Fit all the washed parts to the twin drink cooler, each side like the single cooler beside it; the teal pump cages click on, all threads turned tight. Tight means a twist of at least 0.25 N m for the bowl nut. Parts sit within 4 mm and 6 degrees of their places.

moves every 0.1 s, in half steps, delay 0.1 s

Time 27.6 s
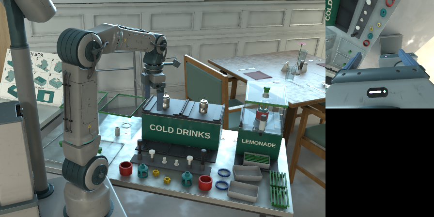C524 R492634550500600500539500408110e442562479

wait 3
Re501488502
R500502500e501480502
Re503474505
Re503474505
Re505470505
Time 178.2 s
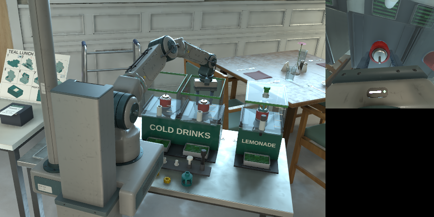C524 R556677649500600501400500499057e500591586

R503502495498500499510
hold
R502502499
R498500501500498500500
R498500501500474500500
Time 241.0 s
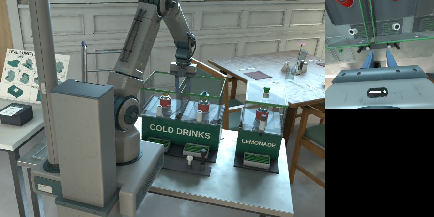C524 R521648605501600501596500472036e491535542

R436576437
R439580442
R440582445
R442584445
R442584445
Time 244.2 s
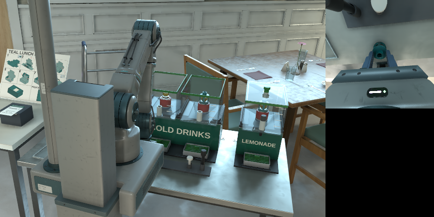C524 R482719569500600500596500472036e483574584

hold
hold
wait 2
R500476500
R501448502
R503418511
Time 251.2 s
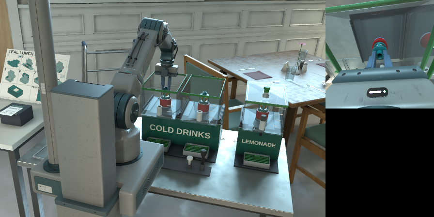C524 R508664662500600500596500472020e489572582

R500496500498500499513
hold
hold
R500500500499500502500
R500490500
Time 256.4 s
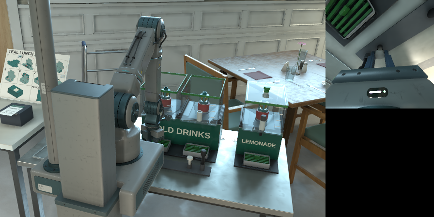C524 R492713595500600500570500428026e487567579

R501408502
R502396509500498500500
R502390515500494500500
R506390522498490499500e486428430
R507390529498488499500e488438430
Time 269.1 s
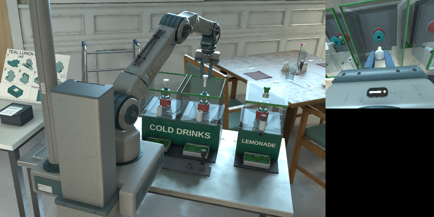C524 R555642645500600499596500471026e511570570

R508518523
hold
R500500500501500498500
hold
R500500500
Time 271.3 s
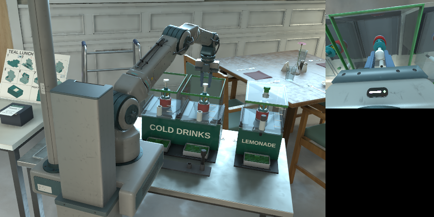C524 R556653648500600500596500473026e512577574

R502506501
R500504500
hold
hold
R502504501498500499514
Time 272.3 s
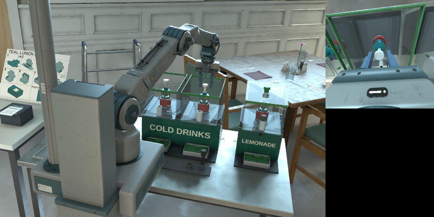C524 R556654648500600499596499473040e512578574

R499458489
R495460472
R490468444
R485474415
R483478392500500500497
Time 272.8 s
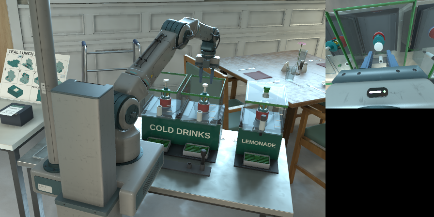C524 R555645641501600500596499473040e510563566

R481480385
R481486385
R483494386
R486512389
R489536394
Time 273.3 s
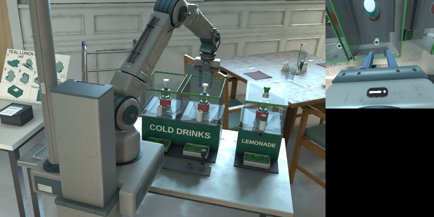C524 R551642612501600500596499473037e503543546

R491564409
R494582422
R499594435
R500600444
R501606451
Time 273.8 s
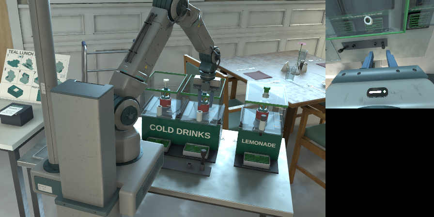C524 R549660591500600500596500473037e507543542

R502606453
R502606455
R503606459
R500596469
R501576482502500501500
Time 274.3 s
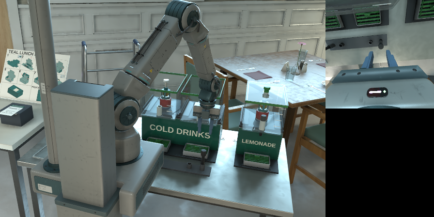C524 R549687580500600499596500473037e518554548

R500548492
hold
R500504500
hold
hold
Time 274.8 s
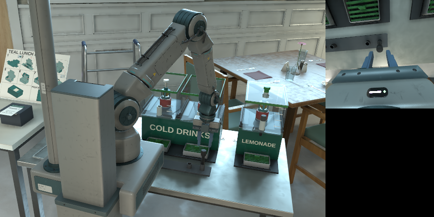C524 R550696578500600500596500473037e522558549

hold
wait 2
R500514500
R500528500
R502536501
R502534501
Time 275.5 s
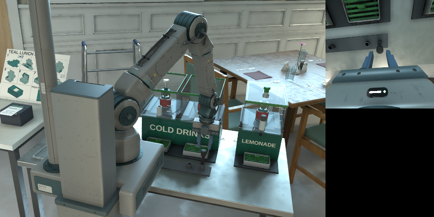C524 R550700578500600500596500473037e523562551

R501532498
R500528500
R500518500
hold
hold
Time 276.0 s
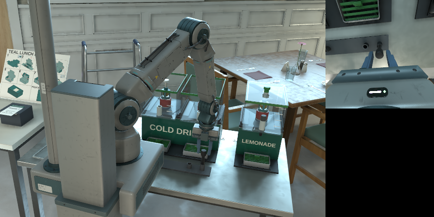C524 R550706578500600500596500473037e525566553

R500498500500500500463
hold
R500500500
hold
hold
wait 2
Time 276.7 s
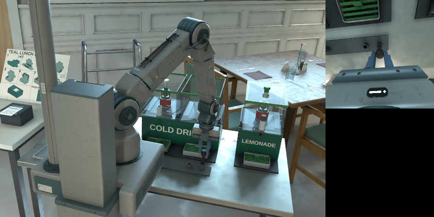C524 R550706578500600500596500473022e525566553

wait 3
R500476500
R500448500
R500420500
R499408502
R499396510
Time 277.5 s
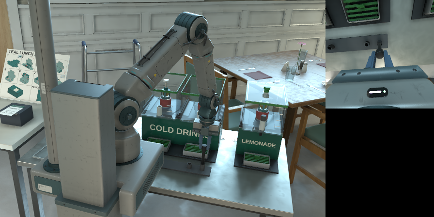C524 R550694578500600500596500473022e520556548

R497388518
R497384528
R497386534
R498390539
R497390541
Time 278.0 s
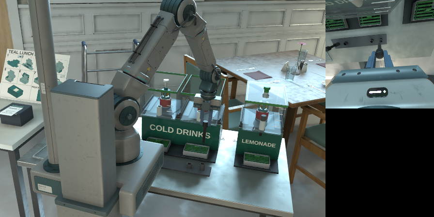C524 R549666584500600500596500473022e507542540

R497388541
R497388541
R497390541
R497392543
R499396549
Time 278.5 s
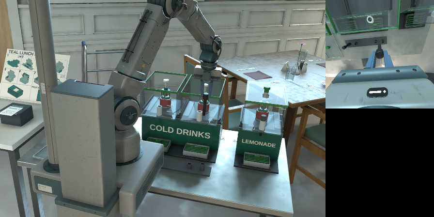C524 R549638595500600500596500473022e498535536

R500406560
R504436571
R506472578
R506520578
R502560569
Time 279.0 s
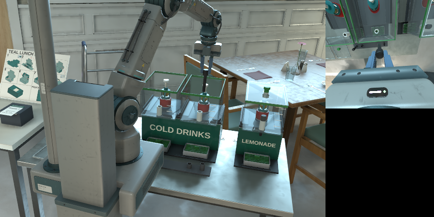C524 R549621611500600500596500472022e500540544

R501592552e531546548
R497602534e529542539
R498590516
R498566508
R499536502
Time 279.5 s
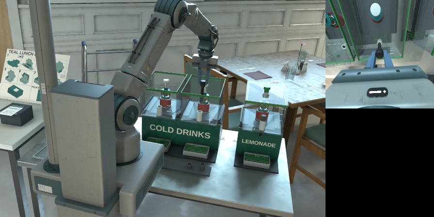C524 R549643622500600500596500473022e506549553

hold
hold
hold
hold
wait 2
R495510486499500498500
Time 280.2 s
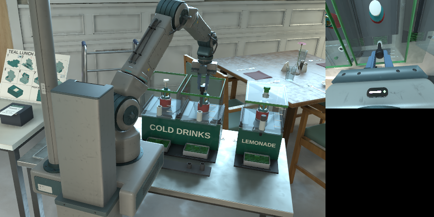C524 R549646622500600500596500473022e506550554

R492520477
R491526479499500498500
R497526489
R499532498498500499500
R498540499
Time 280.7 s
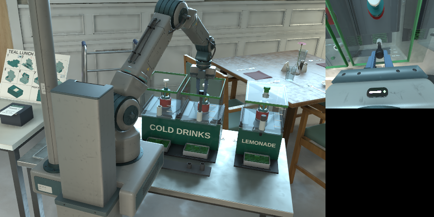C524 R548652618501600499596498473022e506550554

R500552500
R500558500
R500560500
R500558500
R500548500
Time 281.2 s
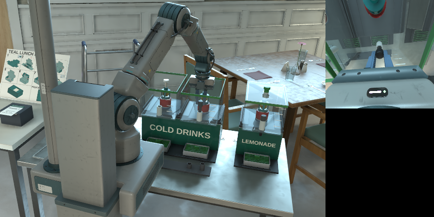C524 R547666618501600499596498473022e509556558

R500532500
R500516500
hold
hold
R500498500500500500514
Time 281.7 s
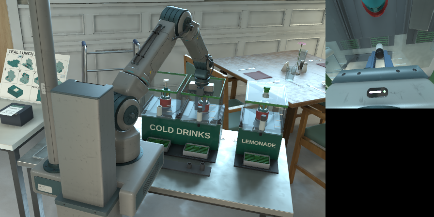C524 R547671618502600499596498473022e510558560

hold
hold
R500500500
R500496500
R500476500
R499450502
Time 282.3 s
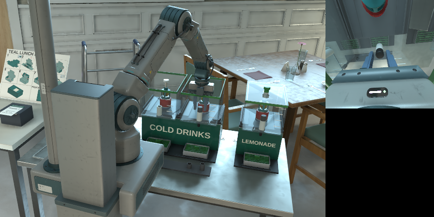C524 R547669618502600499596498473036e510557559

R492420506
R478402511
R459402508
R441414495500500500503
R423440469
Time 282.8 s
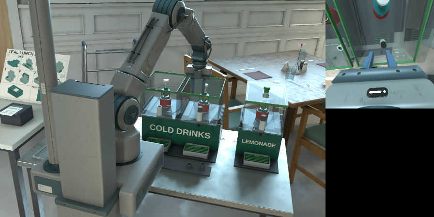C524 R540647619502600499596498472038e501546552

R412468451
R405504445499500502500
R405534454
R410560465499500502500
R414572475
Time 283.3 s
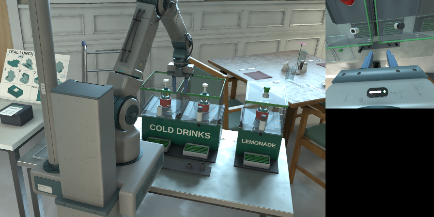C524 R517649608501600499596499473039e489536544

R416580480
R418582482
R420584483
R420582483501500502500
R420584481
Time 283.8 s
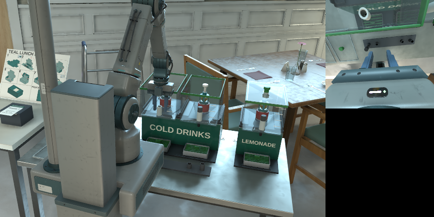C524 R496670603501600499596499473039e485540553

R420584481
R424586482
R431586486
R453574489
R475558493
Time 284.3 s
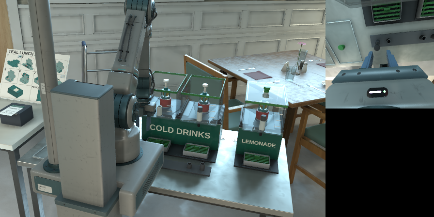C524 R479692599500600500596500473039e477550568

R490532497
hold
R500500500
hold
hold
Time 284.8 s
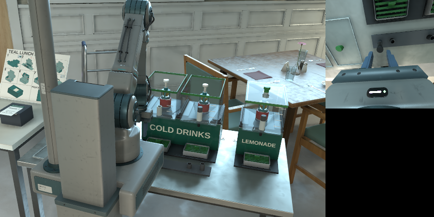C524 R477696599500600500596500473039e476553571

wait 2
R502514501
R502528499
R502536499
R500534500
R500532500
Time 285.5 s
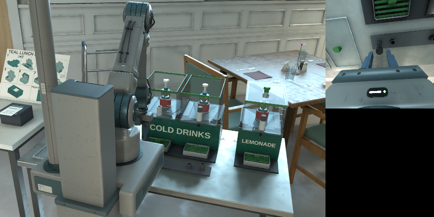C524 R478701599500600500596500473039e476558575

R499528502
R500518500
hold
hold
R500500500500500500461
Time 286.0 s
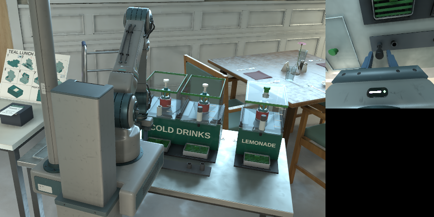C524 R478706599500600500596500473039e476561578

R500500500
hold
hold
hold
hold
R500474500
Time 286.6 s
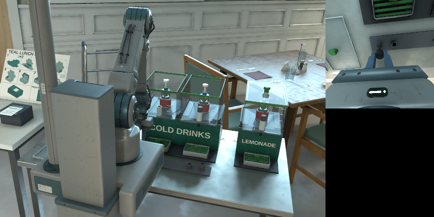C524 R478706599500600500596500473022e476561578

R500448500
R502420501
R502408501
R506394508
R511388513
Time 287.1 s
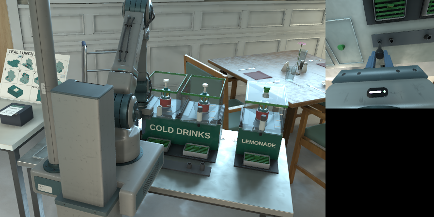C524 R478686599500600500596500473022e476547564

R517386523
R521388529
R522388533
R522388533
R522388533
